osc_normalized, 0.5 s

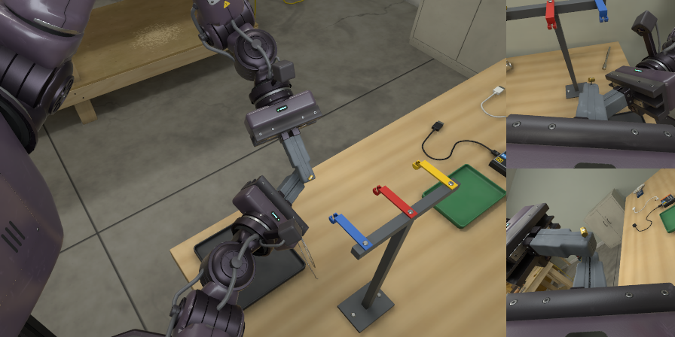R 427 310 232, 39 92 -2, 71 -32 -63, 0. L 435 286 263, 50 -67 -54, -84 -54 -12, 0. Camera 441 -123 751, -14 64 -76, 98 19 -3

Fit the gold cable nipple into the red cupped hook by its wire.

[0.000, 0.000, 0.000, 0.000, 0.000, 0.000, 0.95, 0.024, 0.001, 0.015, 0.066, -0.090, -0.102, 1.00]
